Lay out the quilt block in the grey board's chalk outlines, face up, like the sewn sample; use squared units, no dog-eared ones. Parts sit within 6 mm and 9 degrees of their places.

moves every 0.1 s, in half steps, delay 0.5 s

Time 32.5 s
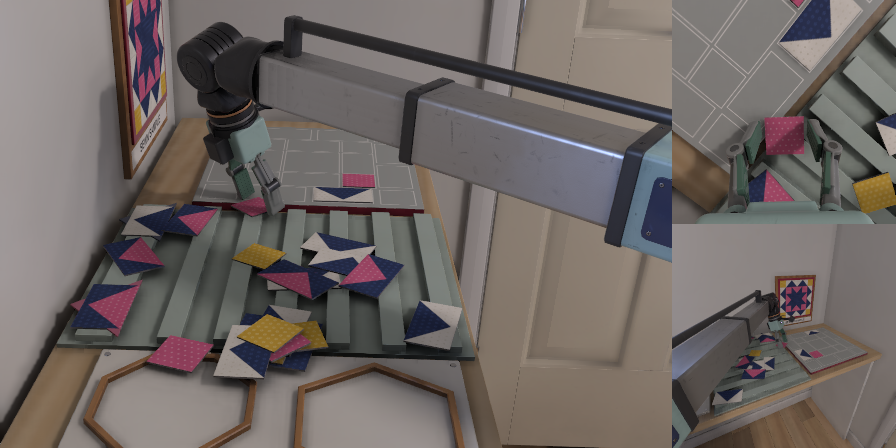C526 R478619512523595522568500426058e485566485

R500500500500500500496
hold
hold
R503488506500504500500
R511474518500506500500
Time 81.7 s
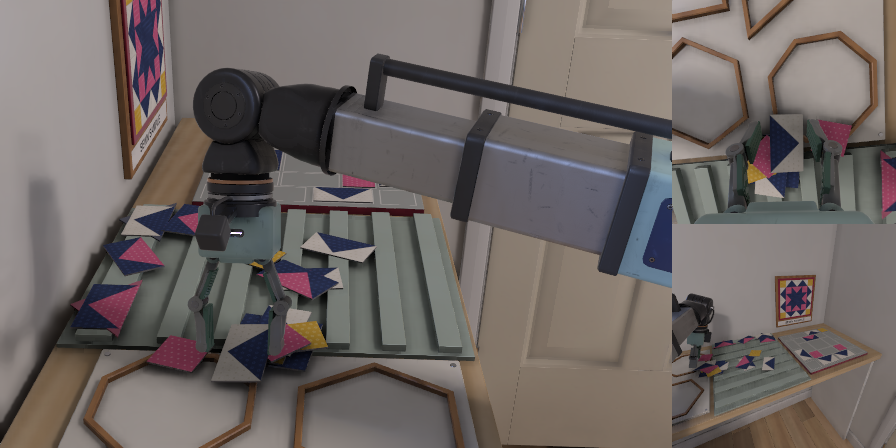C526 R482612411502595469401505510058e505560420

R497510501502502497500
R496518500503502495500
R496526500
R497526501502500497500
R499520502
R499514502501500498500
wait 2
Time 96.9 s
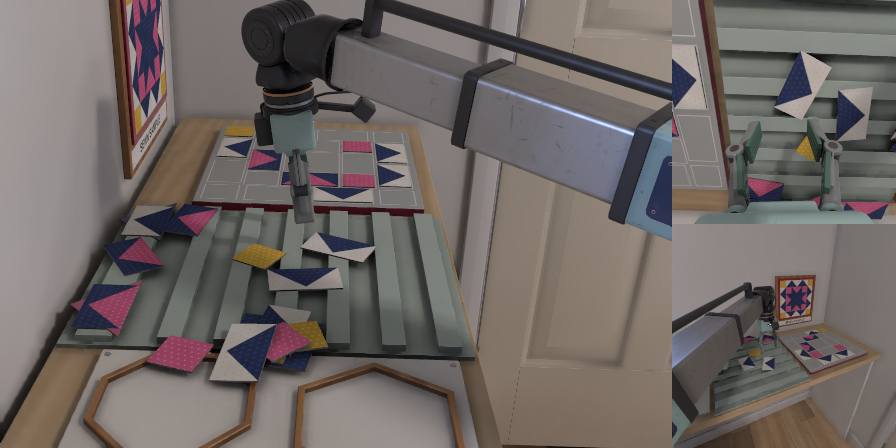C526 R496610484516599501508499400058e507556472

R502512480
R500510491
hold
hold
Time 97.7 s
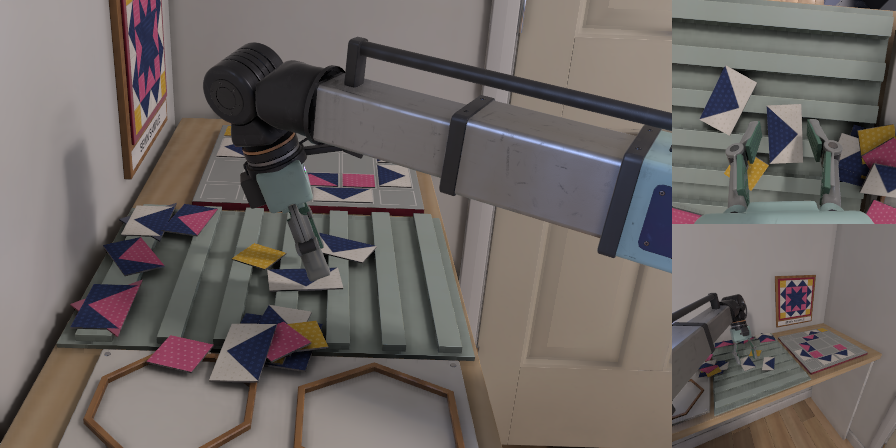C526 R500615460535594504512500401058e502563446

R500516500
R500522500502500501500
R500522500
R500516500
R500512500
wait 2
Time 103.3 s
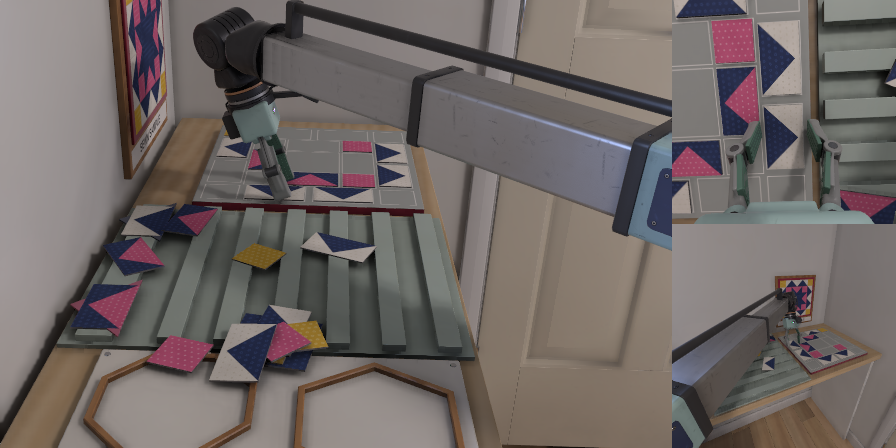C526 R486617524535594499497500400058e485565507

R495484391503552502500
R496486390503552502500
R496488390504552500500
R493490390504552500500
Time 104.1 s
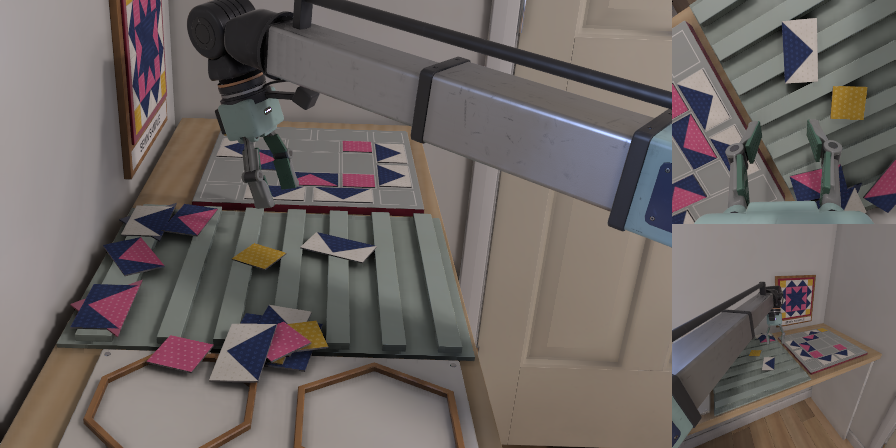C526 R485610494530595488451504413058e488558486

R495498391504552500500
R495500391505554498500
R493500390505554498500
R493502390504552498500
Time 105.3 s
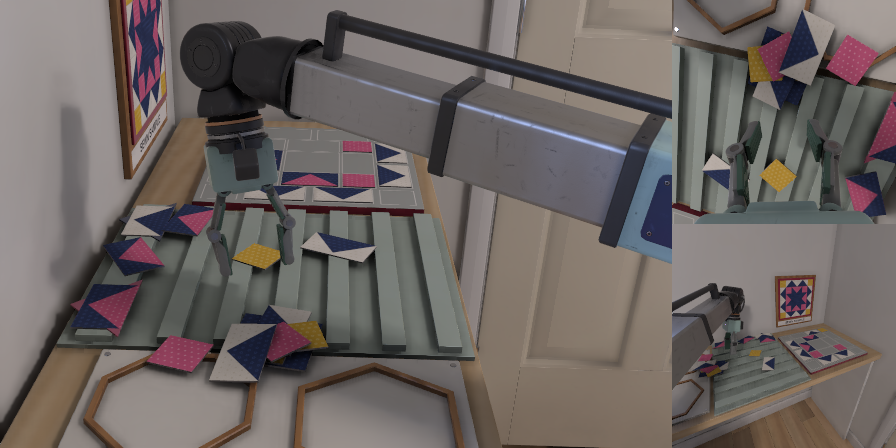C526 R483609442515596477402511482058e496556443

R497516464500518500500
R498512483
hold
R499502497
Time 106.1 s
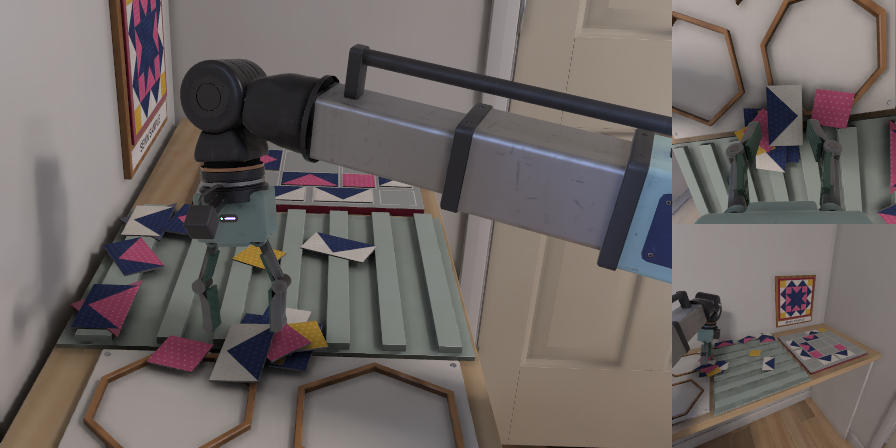C526 R482613421509596475402513516058e500560426

R500508500
R501516498
R501522498
R501522498
R500518500
R500512500
hold
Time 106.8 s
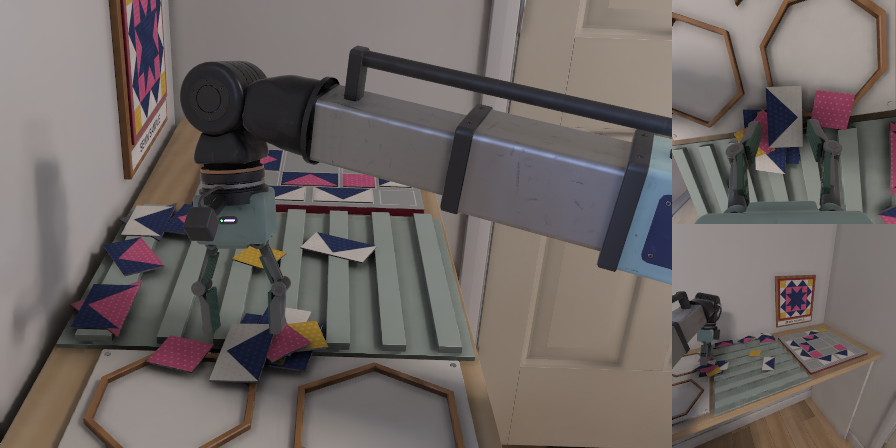C526 R482613421508596475402513515058e501560426

hold
hold
R500500500502500501489
hold
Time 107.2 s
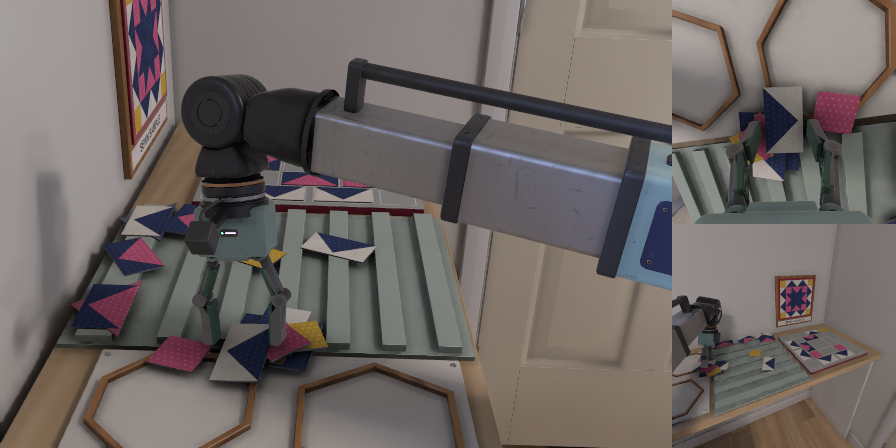C526 R482617421508596475402513515058e501564426

hold
hold
hold
R500500500500500500496
hold
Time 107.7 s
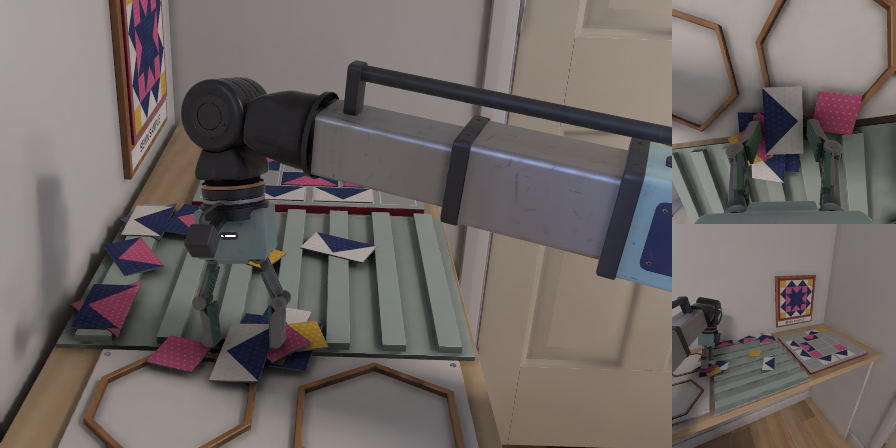C526 R482617421508596475402512515051e501564426

hold
R500490512500504500500
R501480526500506500500
R503474555499514502500
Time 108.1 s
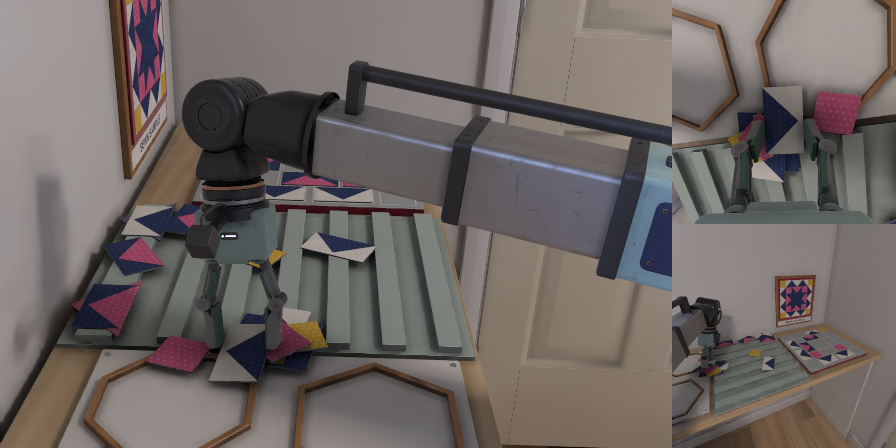C526 R482617421508597475402512516050e501564425

R504472578499520502500
R506474607498526503500
R504478627498530503500
R506482639498532503500
R506486644499534502500
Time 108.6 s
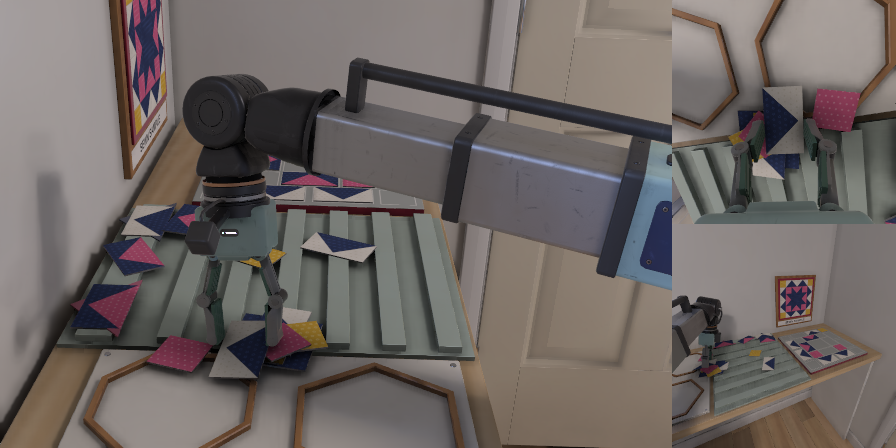C526 R482615423507597475402512517050e501562429

R505488645501534503500
R505492645500536504500
R505494645500534504500
R507494646500536504500
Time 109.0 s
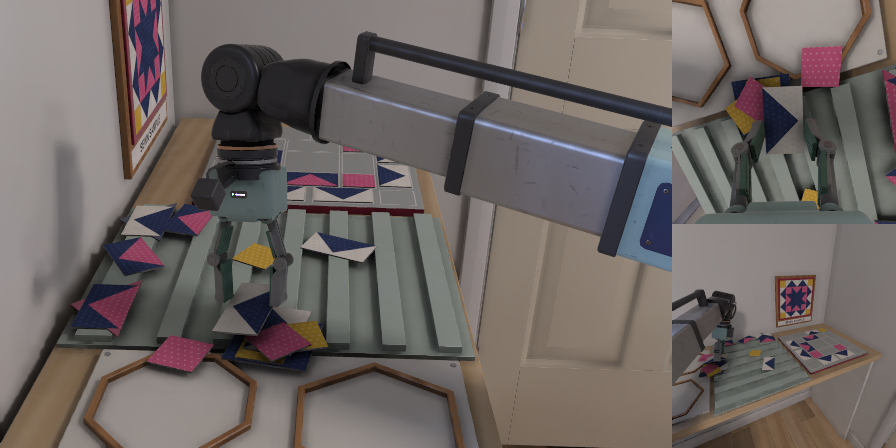C526 R483611440502596473406511531050e504558446

R507496646501534503500
R507496646502536504500
R505498645502534504500
R506498644502534505500
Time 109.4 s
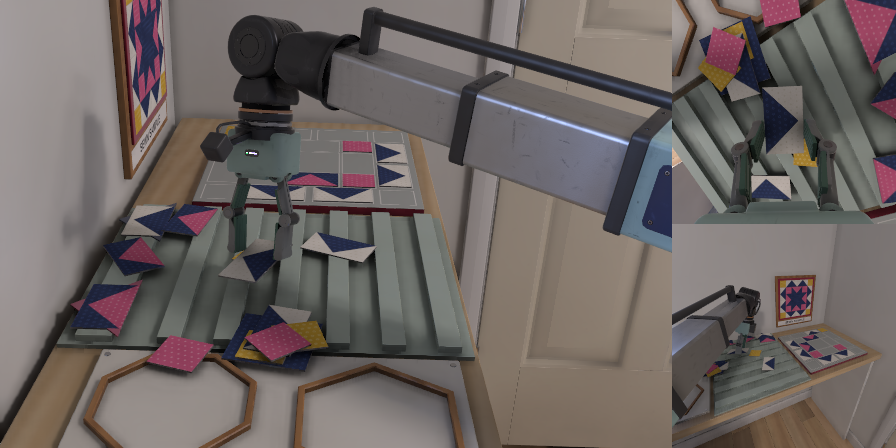C526 R483609463495596473413509549050e507557467

R506500644502534505500
R507500646502536505500
R507502646502536504500
R507502646502536504500
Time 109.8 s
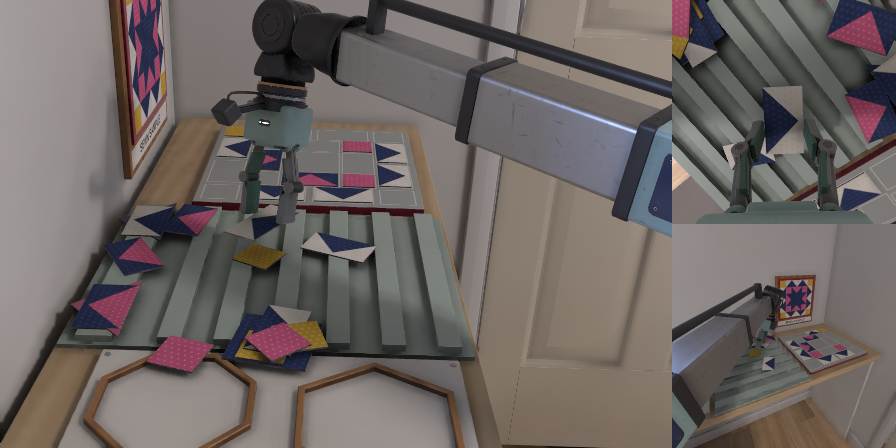C526 R484609486488596474424508564050e510556487

R507502646502534504500
R507502646502534504500
R505504645502534504500
R507506646502534504500
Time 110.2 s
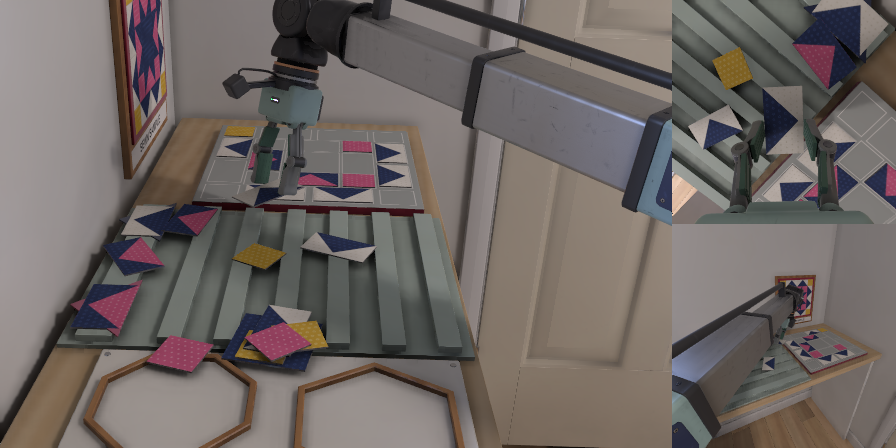C526 R484609510481596478438505578050e513556507

R505506645502534504500
R507506646502536504500
R505508645502536504500
R507512646502536504500
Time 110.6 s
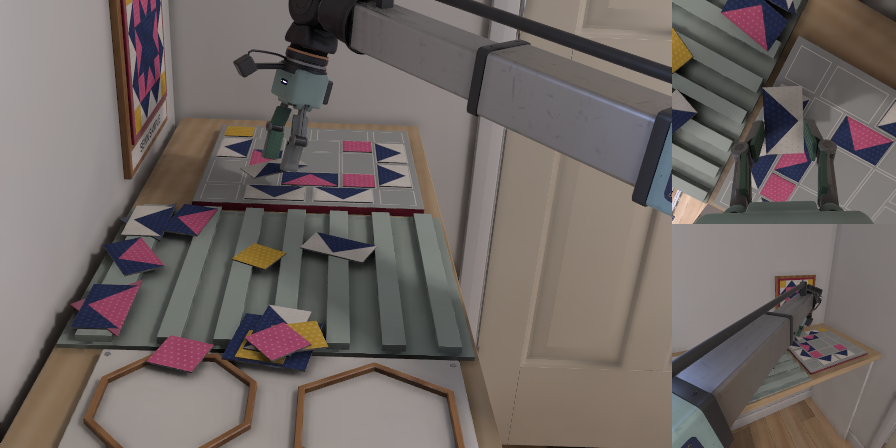C526 R485609533475595483454504588050e515557526

R508514645504534505500
R507516642505534503500
R507518626503530502500
R505520604503526502500
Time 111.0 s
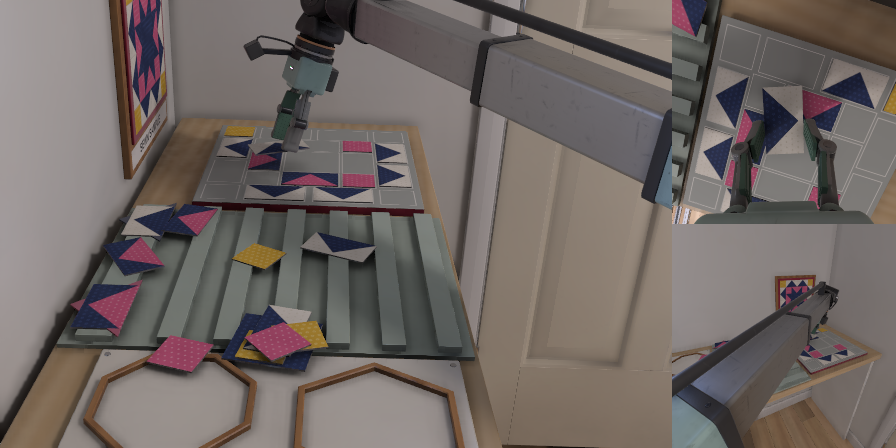C526 R486610554471595488469503595050e517558540

R504520574502518501500
R500516544
R502510522
R500506509
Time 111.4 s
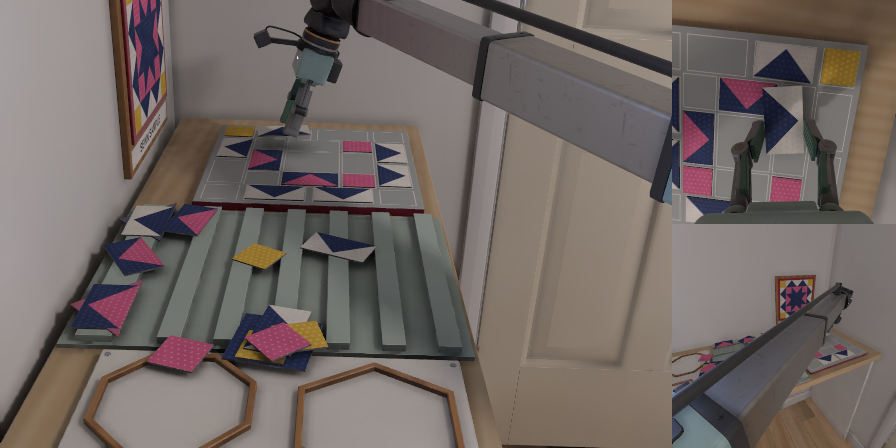C526 R486612577467594495488501599050e518559559

R501504503
hold
hold
hold
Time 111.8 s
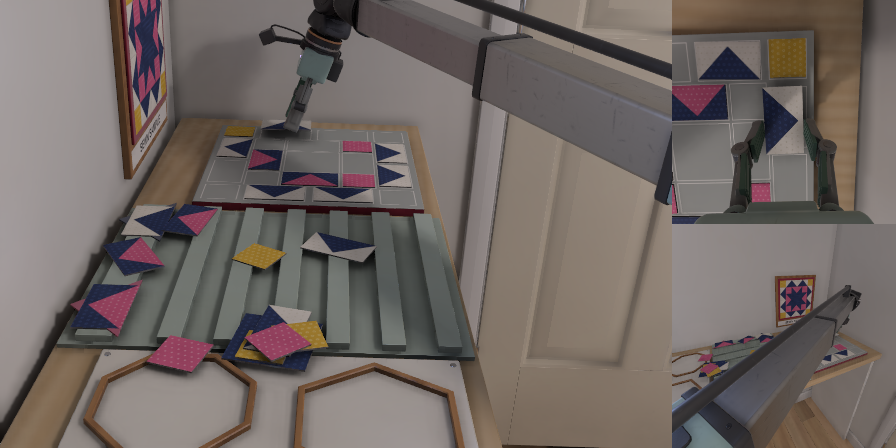C526 R487615591466594500500500600050e519562570

hold
R498506499500502500500
R498512499
R498516499
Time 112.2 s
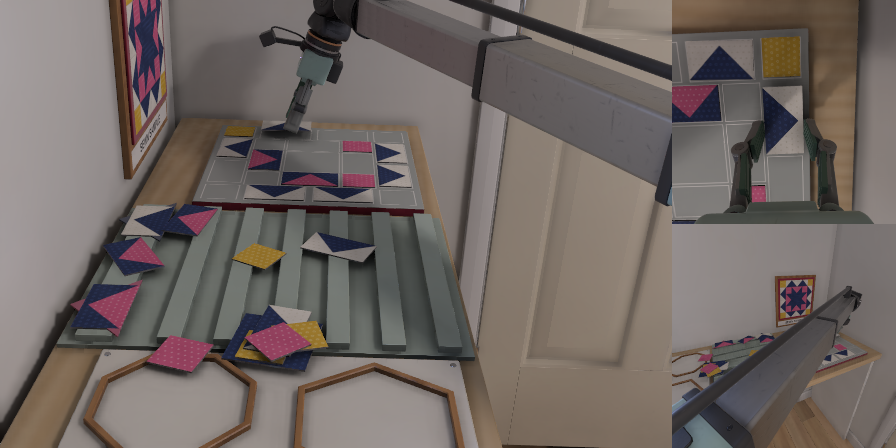C526 R487616592467594501500499600050e519563570

R498516499
R500512500
R500510500500500500510
R500506500500500500508
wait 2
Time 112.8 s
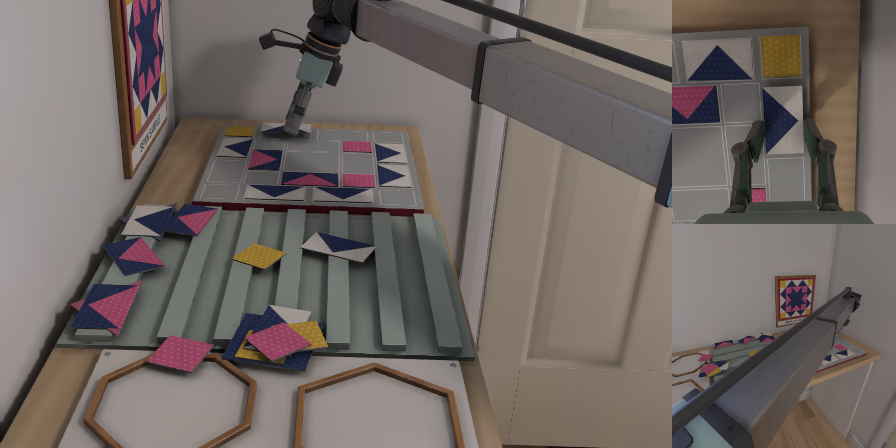C526 R487618592467594501501499600050e518565570

hold
hold
hold
hold
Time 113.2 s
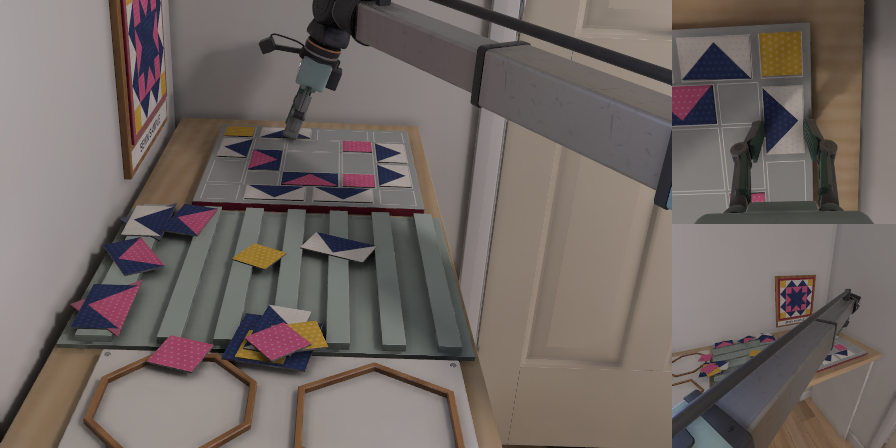C526 R487619592467594501501499600060e518566570

R499490490
R500480475500498500500
R500470447500494500500
R502468420500490500500
R501472393498488499500
R500474374498486499500
R500478362498484499500
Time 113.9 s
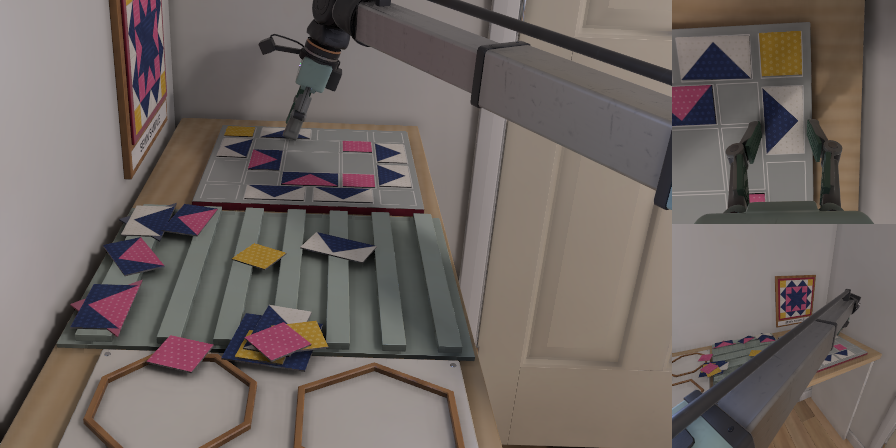C526 R486619592467594501501499600058e518565569

R500482358501484498500
R500486355501484498500
R500490355499484497500
R500490358498482499500
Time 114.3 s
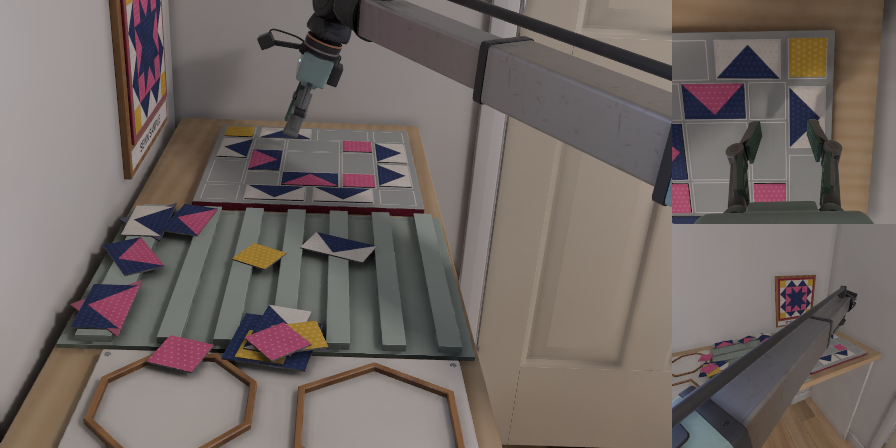C526 R487614582467594500497499600058e519562561

R500492358498482499500
R501492356498482499500
R501492356498484499500
R501494356500484500500
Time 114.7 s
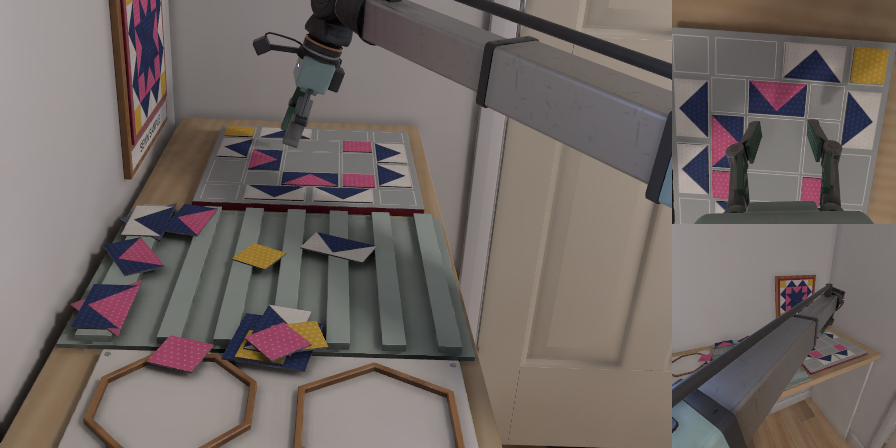C526 R487611559468595497489499599058e520559540

R501494356500484500500
R501496356500482500500
R500498355498482499500
R500498358498484499500
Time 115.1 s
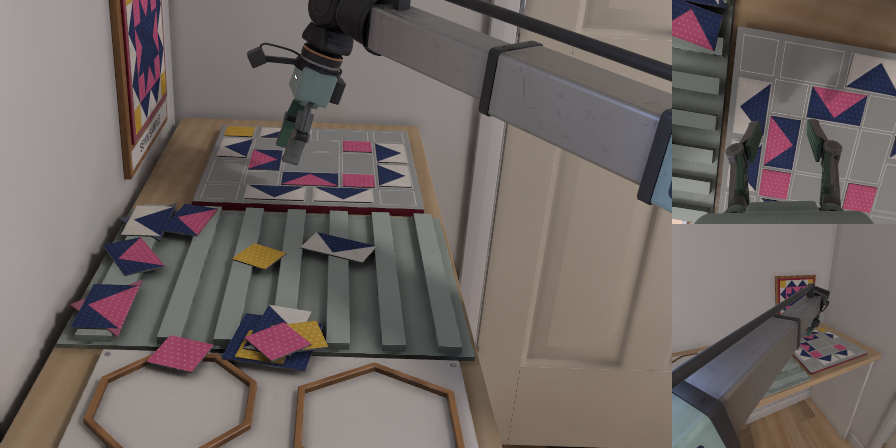C526 R488610533469595493478500598058e521557515

R500500355498484499500
R501500356498484499500
R501500356498482499500
R501500356500482500500
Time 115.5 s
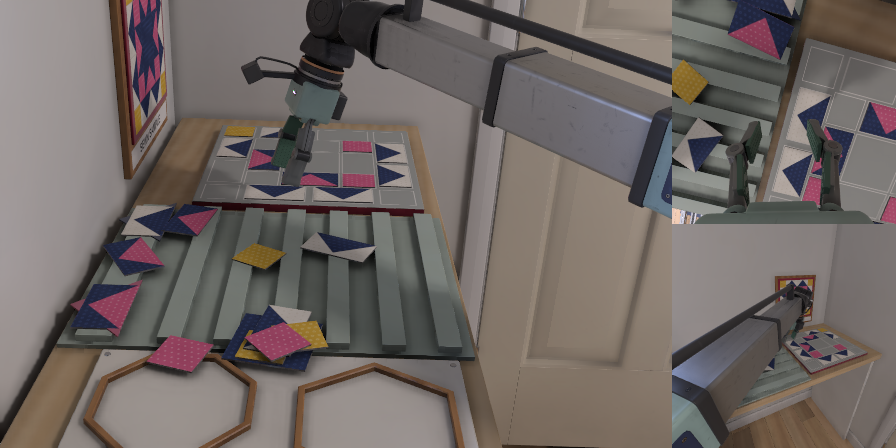C526 R488609510470595491469500595058e522557495

R501500356501482498500
R501502356501484498500
R501504356498484499500
R501506356498484499500
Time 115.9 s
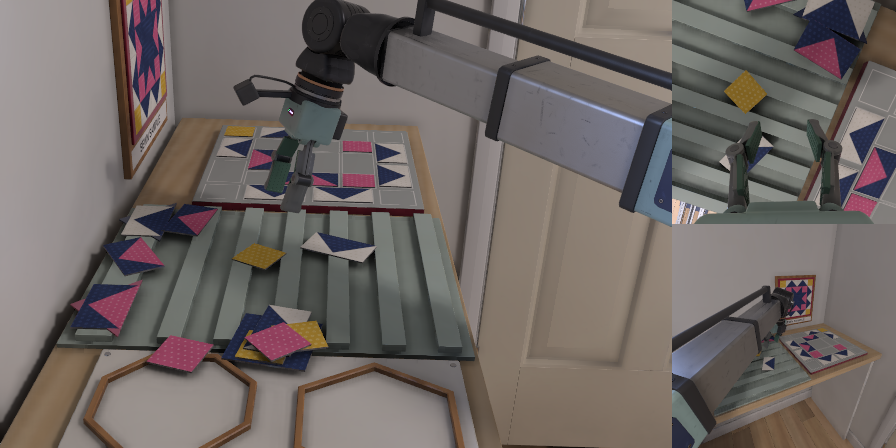C526 R488609487471595487461500592058e523557475

R501506356498484499500
R500508358500482500500
R501510360500484500500
R501514376498486499500
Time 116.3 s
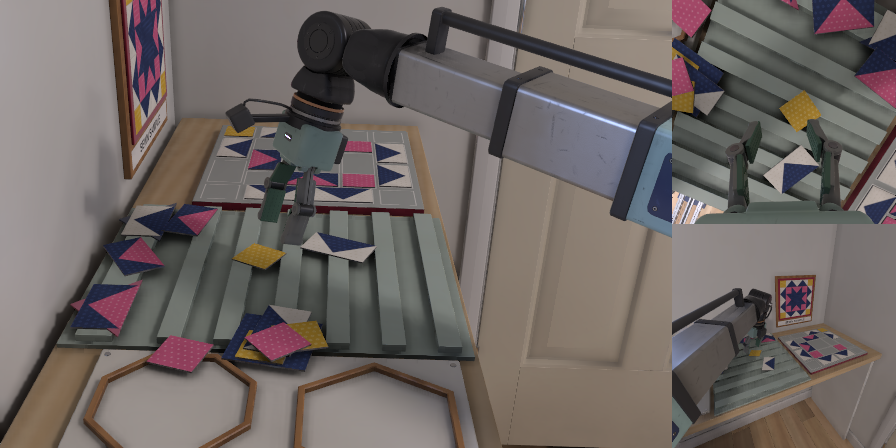C526 R489609466473595486453500588058e524557459

R501516397498488499500
R499516428
R501514454500494500500
R499510477
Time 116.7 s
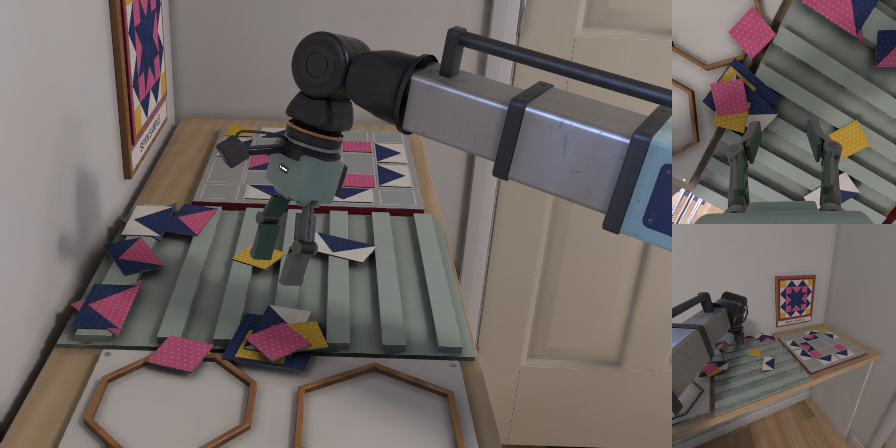C526 R489610441475595483444500583058e525558435

hold
hold
hold
hold
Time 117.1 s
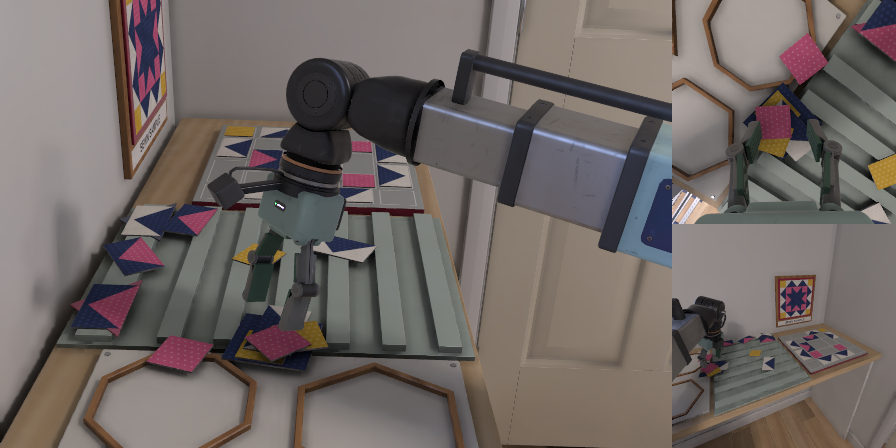C526 R490612425477595481439501579058e525560425

hold
hold
R503508499
R505514498497498501500
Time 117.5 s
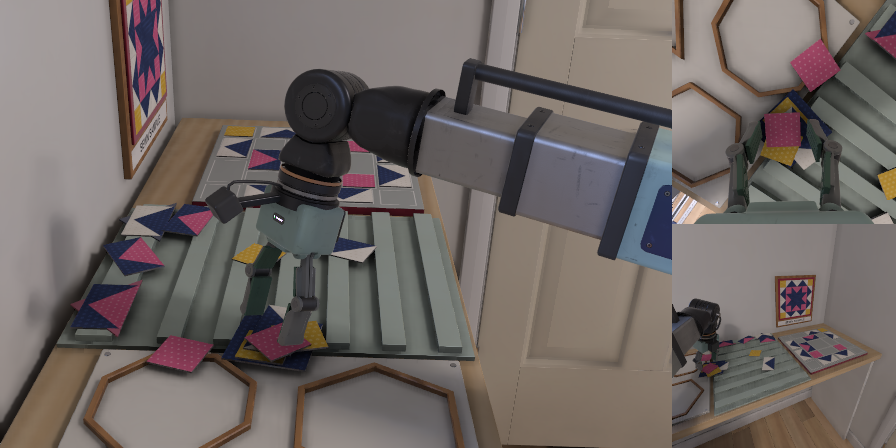C526 R490613422477595481438501579058e525561423

R505520498
R503518499
R500514500
R500510500
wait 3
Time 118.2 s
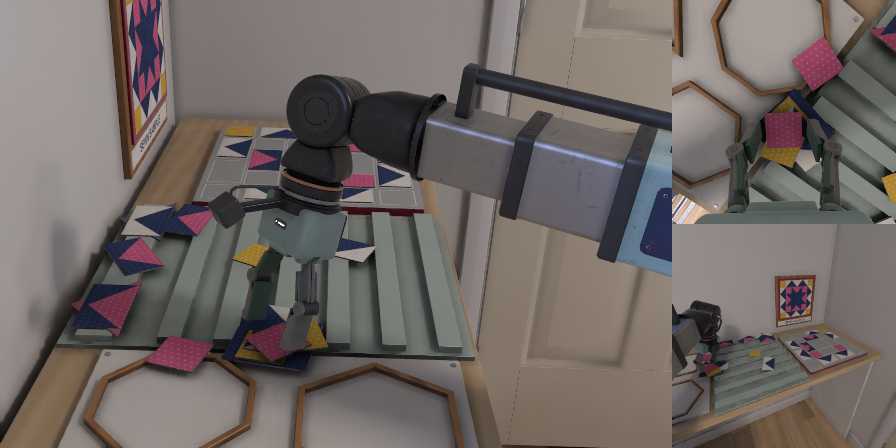C526 R490615422477595480438501578058e526563423

hold
R500500500500500500488
hold
hold
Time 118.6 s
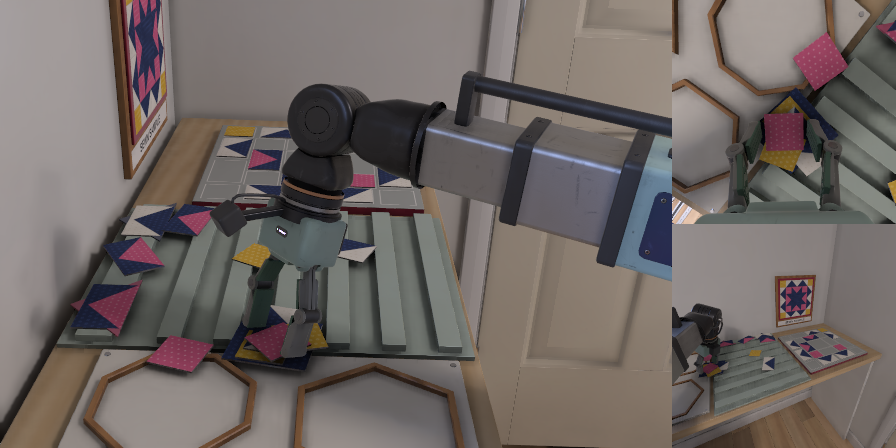C526 R490617422477595480438502578058e526564423

hold
hold
hold
R499488511500502500500
R498478524500504500500
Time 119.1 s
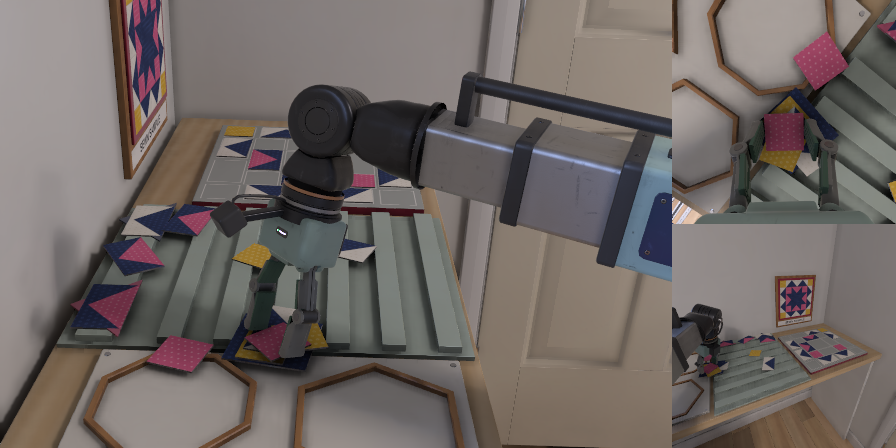C526 R490617422477595480438501578050e526564423

R494468554500510500500
R490468582500514500500
R487470612500518500500
R487476633500522500500
R484482645499524502500
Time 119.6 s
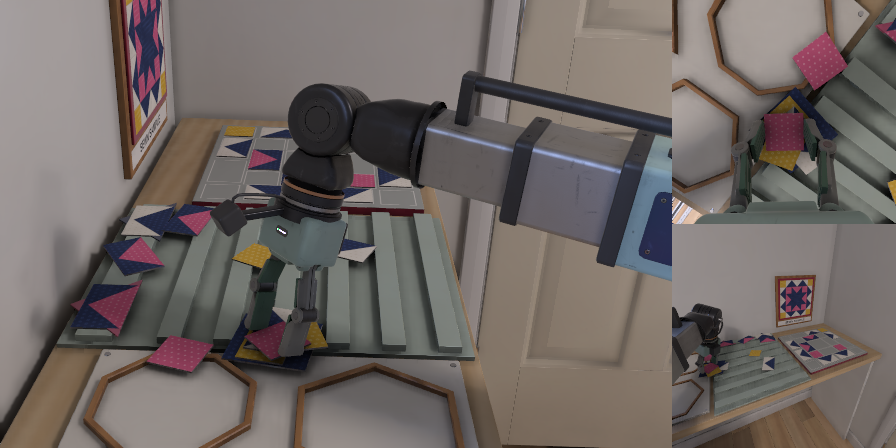C526 R490616424477595480438501579050e526563424

R484486650501524503500
R483490651501526503500
R485492652502526501500
R485496652502526501500
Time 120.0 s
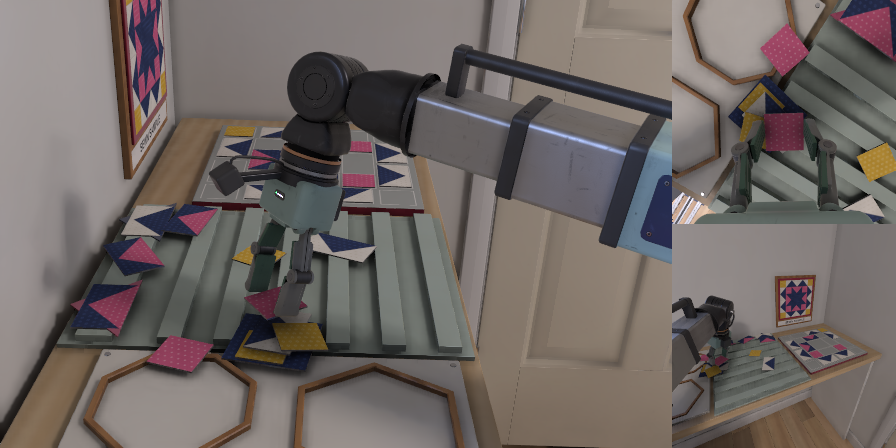C526 R489611436475595481444502583050e525560432

R485498652502524501500
R485500652502524501500
R483502651502526501500
R485504652502526501500
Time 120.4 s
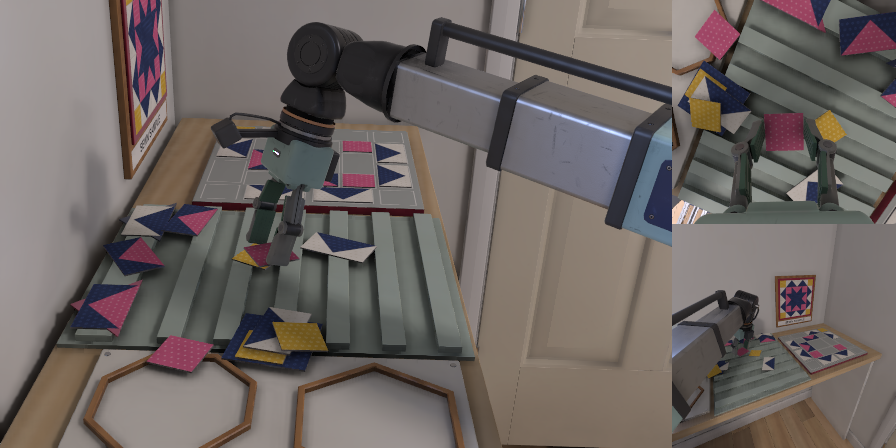C526 R485609463471595485458502591050e521557457

R485506652502526501500
R485510652500526500500
R483512651502524501500
R483516651502524501500
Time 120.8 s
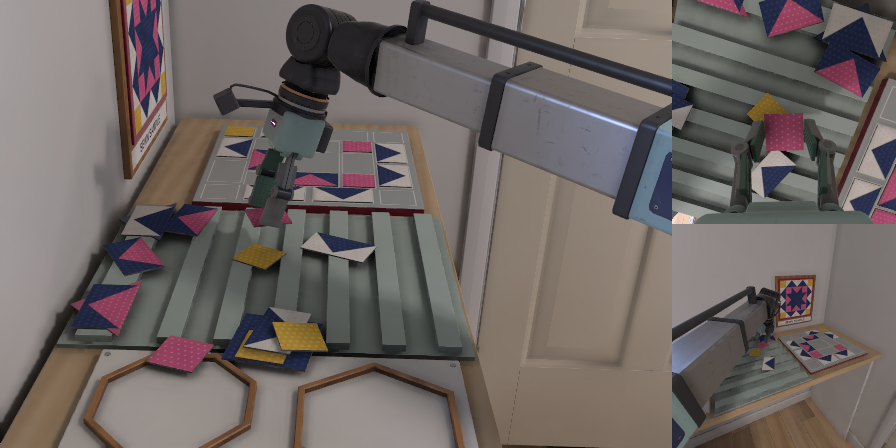C526 R483609484470595489469501595050e519557472

R485518648501524503500
R488522631501522503500
R489524609502518501500
R492522574502512501500
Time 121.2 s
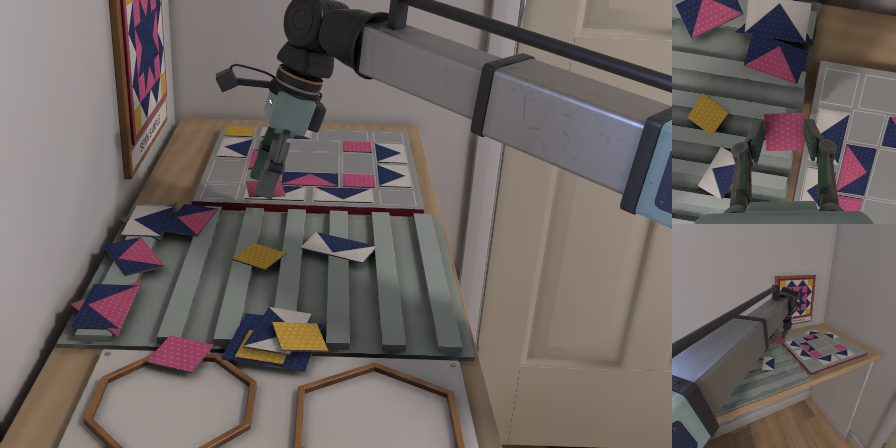C526 R480610509468595494483501598050e516558492

R495520545500508500500
R497514521500504500500
hold
hold
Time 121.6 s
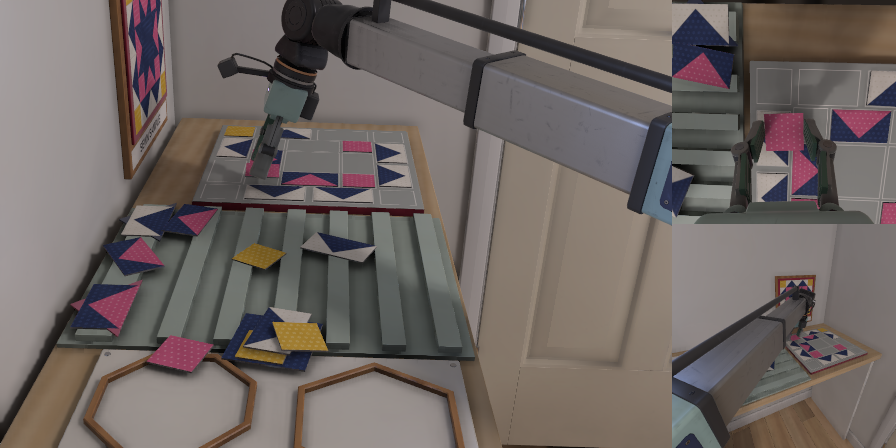C526 R477613532466594498495501600050e513560512

hold
hold
hold
hold
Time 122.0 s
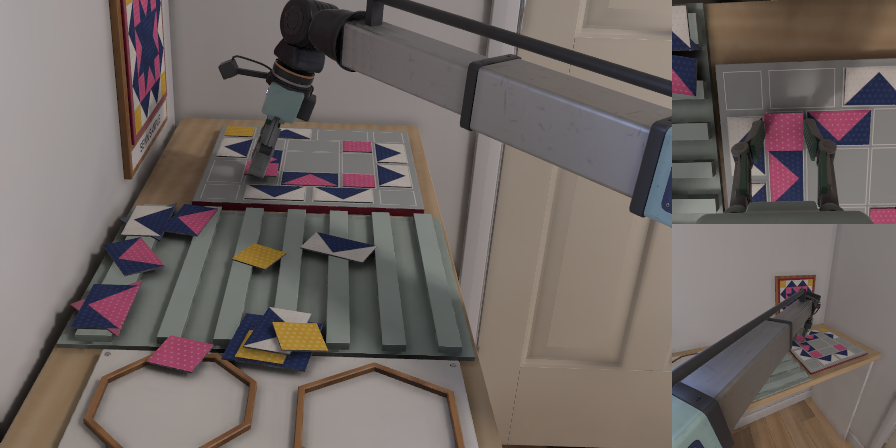C526 R476616539466594500500500600050e511563521

R500506500501500498500
R500512500500500496500
R500516500
R500514500499500497510
R500508500498500499508
R500504500500500500500
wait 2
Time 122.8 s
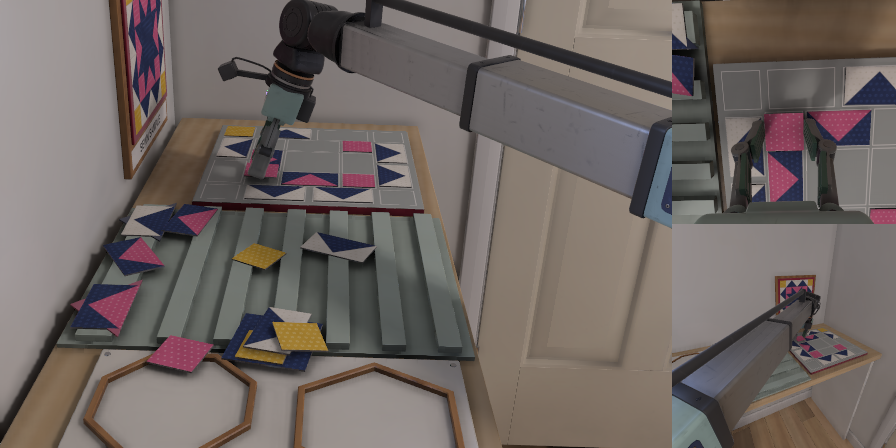C526 R476617539467594500500500600050e511564520

hold
R497486494
R492474486500502500500
R479460468500504500500
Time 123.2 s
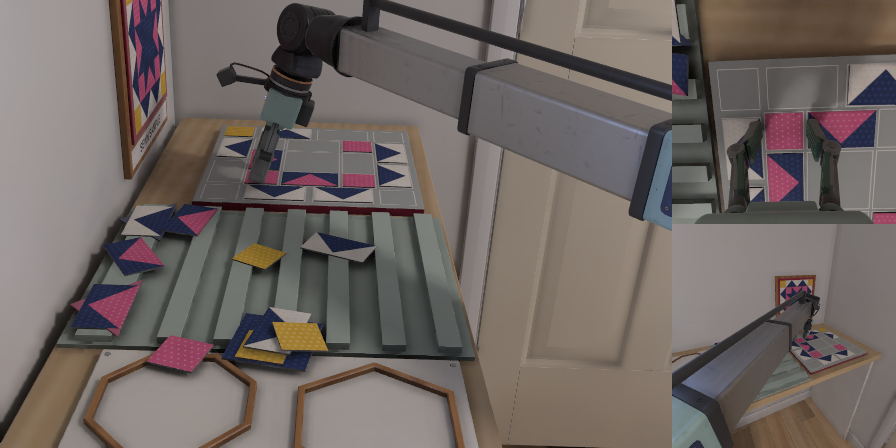C526 R476618539468595500500500600058e510565521

R466458446499508502538
R452462422501510503500
R442472403500512504500
R435484392500514504500
R431494387500516504500
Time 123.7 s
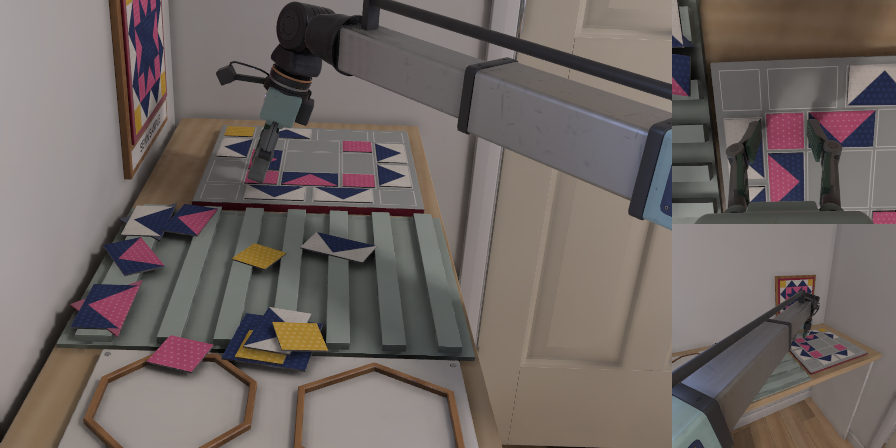C526 R476616538468595500500500600058e509563519

R431504387500516504500
R432512390502514505500
R440522404501512503500
R452528422501510503500
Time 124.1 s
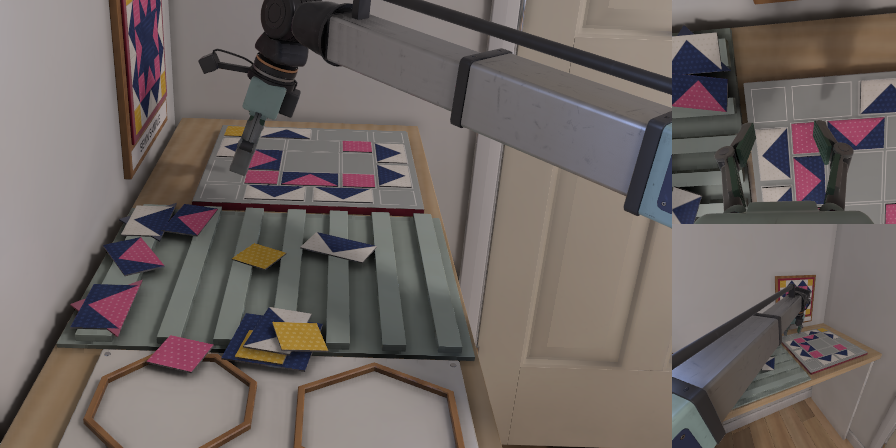C526 R468610526467594502506500600094e503558505

R468528447
R483524470
R492516486
hold
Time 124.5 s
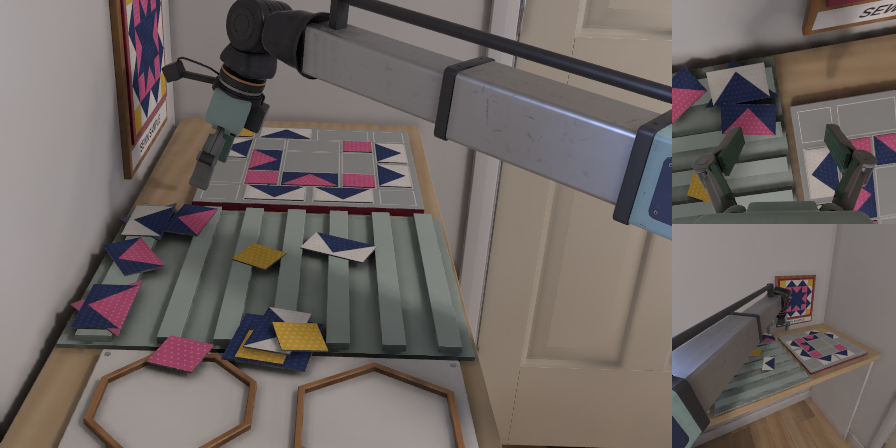C526 R459611510465594504514500599096e497559491

hold
hold
hold
hold
